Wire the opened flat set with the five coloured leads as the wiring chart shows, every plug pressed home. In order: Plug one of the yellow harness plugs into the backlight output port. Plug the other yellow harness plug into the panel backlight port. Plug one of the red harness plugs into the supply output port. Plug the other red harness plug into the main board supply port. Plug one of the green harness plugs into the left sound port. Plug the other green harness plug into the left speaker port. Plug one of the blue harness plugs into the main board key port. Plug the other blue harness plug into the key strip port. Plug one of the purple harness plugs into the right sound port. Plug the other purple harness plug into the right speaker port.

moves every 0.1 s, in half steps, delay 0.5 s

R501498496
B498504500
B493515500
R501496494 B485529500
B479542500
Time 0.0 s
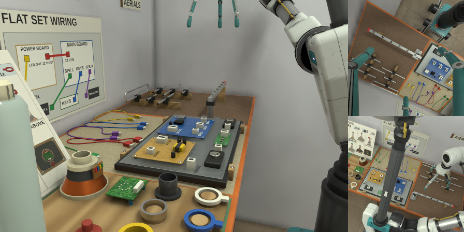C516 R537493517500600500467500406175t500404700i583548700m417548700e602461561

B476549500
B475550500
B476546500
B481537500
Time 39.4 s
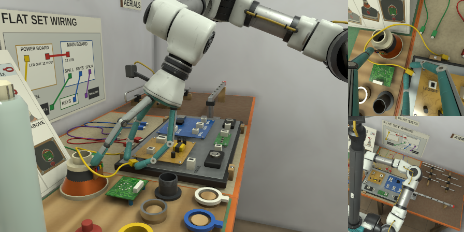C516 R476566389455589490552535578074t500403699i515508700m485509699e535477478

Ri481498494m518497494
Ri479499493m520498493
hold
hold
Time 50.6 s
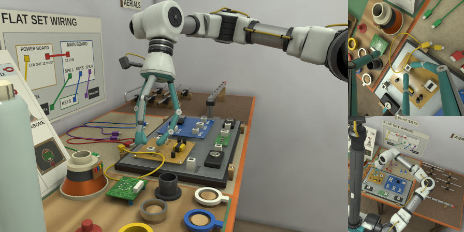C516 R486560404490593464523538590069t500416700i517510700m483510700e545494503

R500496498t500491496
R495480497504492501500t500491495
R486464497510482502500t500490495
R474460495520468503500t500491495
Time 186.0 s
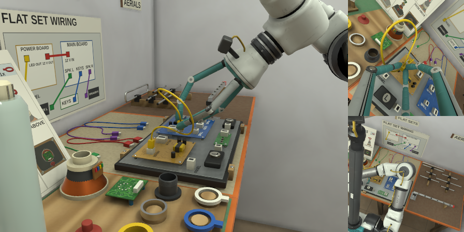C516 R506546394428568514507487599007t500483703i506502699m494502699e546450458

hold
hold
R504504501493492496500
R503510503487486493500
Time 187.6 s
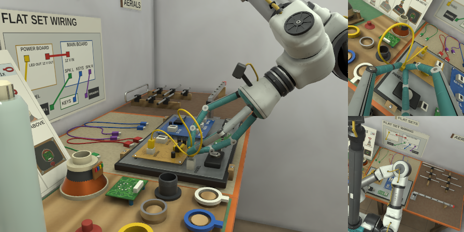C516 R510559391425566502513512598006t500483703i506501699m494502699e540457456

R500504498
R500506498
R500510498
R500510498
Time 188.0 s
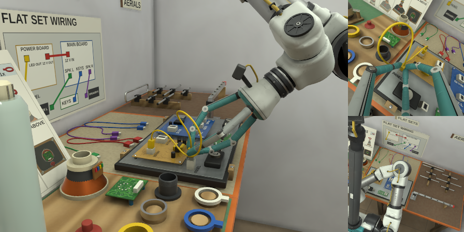C516 R510560391425566502513512598007t500483703i506501699m495502699e539458455

R502510499
hold
Ri496508501m497504502
R500506498i494512501m494506503
Ri492513501m492507504
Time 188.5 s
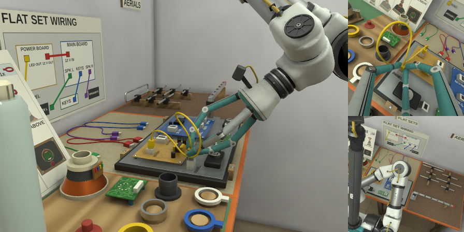C516 R510560391424566501513512598007t500482703i507500699m496501699e539458455

Ri494501500m495500502
Ri499488500m500493500
Ri500482497m505487496
hold
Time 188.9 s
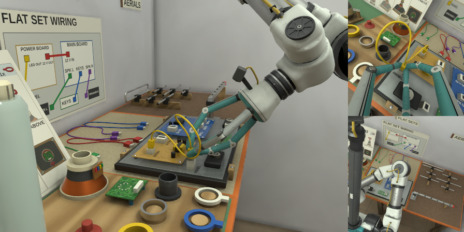C516 R510561391424565501513512598007t500486702i506506700m495505699e539458455

Ri506485497m508493495
R501502496i506486496m511492494
R501500496i505485496m512491494
R501498496i503484496m511490494
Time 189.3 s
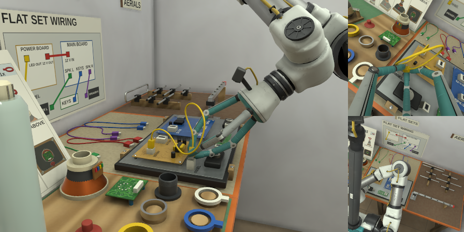C516 R510561391424566502513512598011t500491701i501514701m489508702e539459455

R501496496i499486499m508490497
R501494496i493491500m503491499
hold
hold
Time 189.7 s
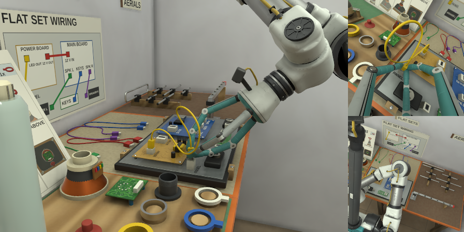C516 R510561391425566501512512598007t500485702i508504698m496504698e539459455

R501496496
hold
hold
R500498498
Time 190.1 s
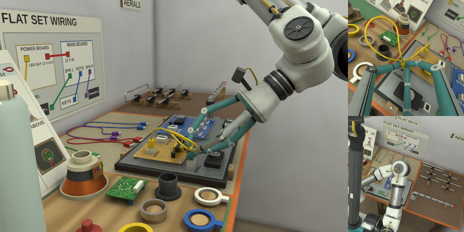C516 R510561391425566502513512598009t500484703i512498700m502503698e539459454

R500496498
R500482498
R498464500502498499500
R488436505513492491500
R474414514525486482500
R449408528539476471500
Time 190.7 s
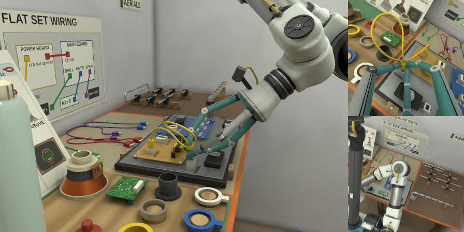C516 R510560390425566502513512598008t500484703i511499701m501503698e539458454

R427416541545468460500
R413434550547460454500
R405452556548456450500
R403468556546452450500
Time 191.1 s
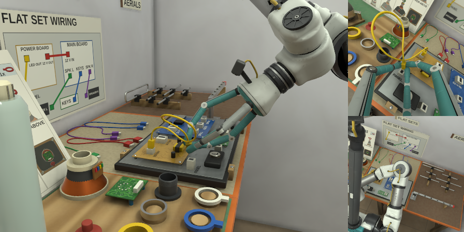C516 R510556391425567502512510599008t500484703i511499701m501503698e541456457

R402480553543452447500
R403492549539450446500
R403504547535448445500
R404516545530446446500e450558469
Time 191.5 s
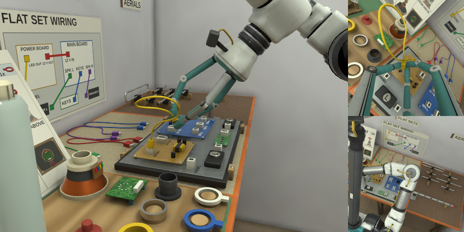C516 R501544397438578509497487599008t500484703i511499701m501503698e548452472

R404526543527444445500
R403536541523444444500
R403548539521444443500
R406566536517444442500
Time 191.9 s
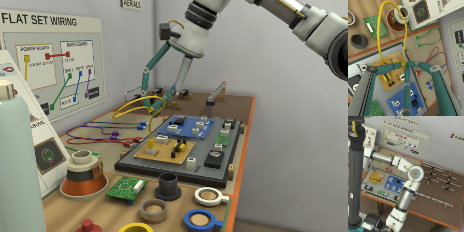C516 R487541406460590516467469589008t500484703i511499701m501503699e545459477

R415584532513446443500
R436600523507454448500
R457606516504464460500
R480594507502476476500
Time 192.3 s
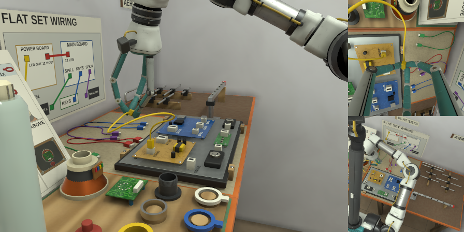C516 R473545414483596522434473570008t500484703i511499701m501503699e537469470

R491574502
R500546500
hold
hold
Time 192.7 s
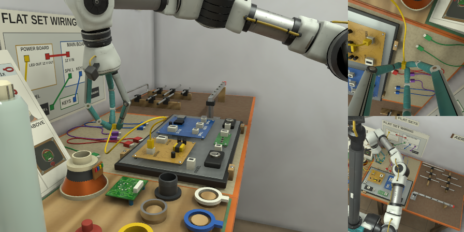C516 R461557420507596527412494546008t500484703i511499701m501503699e527484454

hold
hold
Rt500488499i497509497m492505502
Rt500491498i498517497m486508503
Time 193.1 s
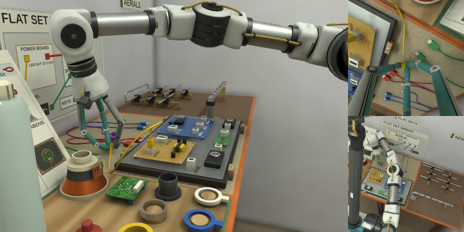C516 R458570421515594529407503537008t500484703i511499701m501503699e524495447

Rt500492498i500518498m485510504
R502496499500500498500t500491499i501503500m495502501
Rt500496499i501492501m503496498
R502498499t500500499i500490501m505494497
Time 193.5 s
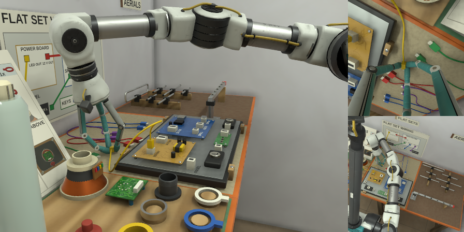C516 R458571421515594529407503537008t500484703i511499701m501503699e523495448

Rt500504500
hold
hold
hold
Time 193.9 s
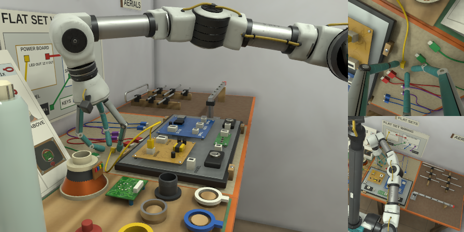C516 R458571421515594529407503537030t500472700i509516698m486512702e523495447

R503496497500494506500
R506496493499486512500t500500499
R508494494500482516500
R508494492498480516500
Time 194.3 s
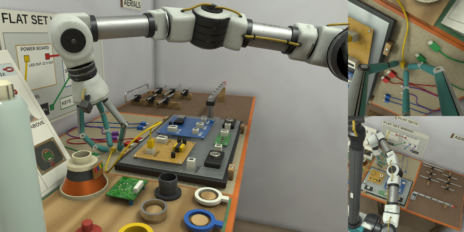C516 R458571421515594529407504537020t500473700i509506699m491506699e523496447

R508496492498478516500
R506498491497478518500
R508498492499478518500
R508500492499478518500
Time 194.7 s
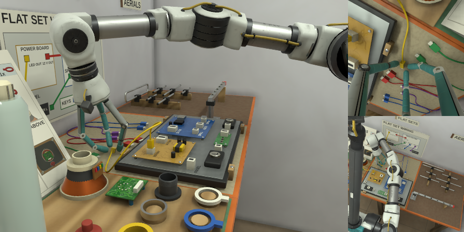C516 R458571421512595530406502534020t500473700i509506699m491506699e524494449

R509500490499474520500
R509502490498472522500
R508502492497476518500
R506500493
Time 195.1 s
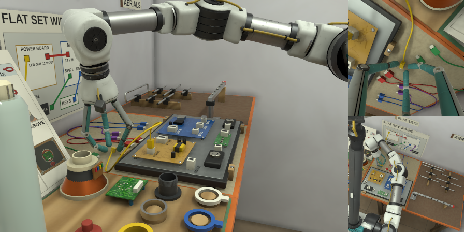C516 R458571420500595530403493523020t500473699i509506699m491506699e525490456

hold
hold
hold
Rt500501501
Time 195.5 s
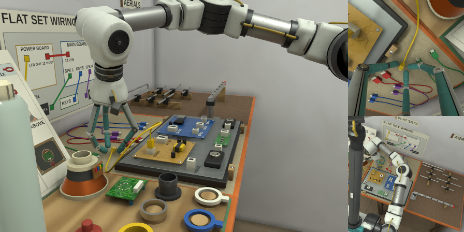C516 R458571419486595529402482510020t500473699i509506699m491506699e528486463

Ri496497500m504497500
hold
Rt500500501
hold
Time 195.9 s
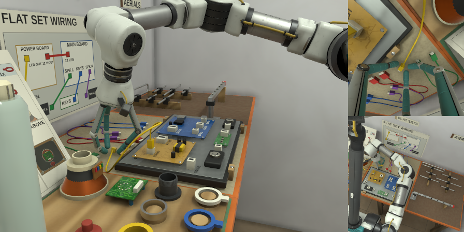C516 R458572418479594526403478504020t500473699i509506699m491506699e529485466

Rt500499499
hold
Rt500498498
hold
Rt500499500
Rt500501501
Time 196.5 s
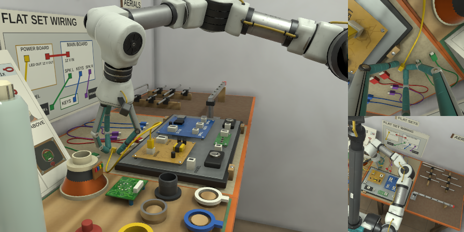C516 R458571418480594526403478504014t500474701i506503699m494503699e529485466

Rt500502502
hold
Rt500503502
Rt500503501
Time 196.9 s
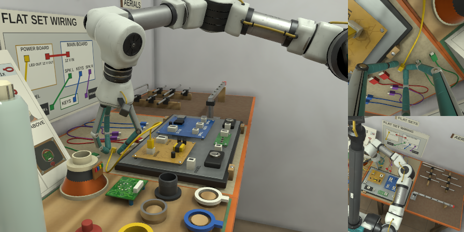C516 R458572418480594526403478504015t500472698i506503699m494503699e529485466

Rt500502500
R498502500t500500498
R496504499503496488500t500498497
R496504499504492478500t500497496
R497502497502492478500t500498499
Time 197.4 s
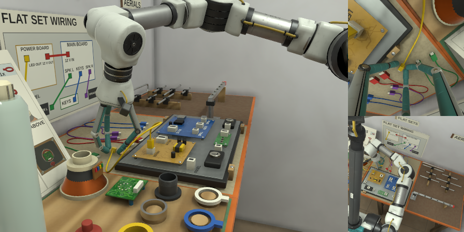C516 R459571418480594526403478504014t500474701i506503699m494503699e529485466

Rt500500501
Rt500501502
R502498499500498498500
Rt500500501
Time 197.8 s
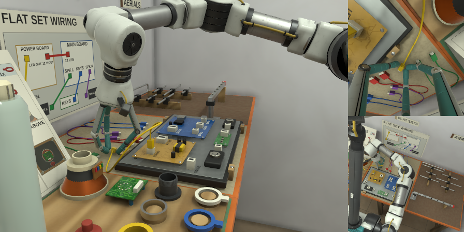C516 R458572418481594527402479504013t500474699i506503699m494503699e529485466

hold
Rt500511501
Rt500507503
hold
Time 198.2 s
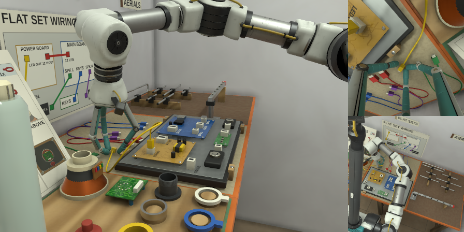C516 R458572418489596527401488500014t500473699i506503699m494503699e527488463

hold
hold
Ri499499500
Ri498499500
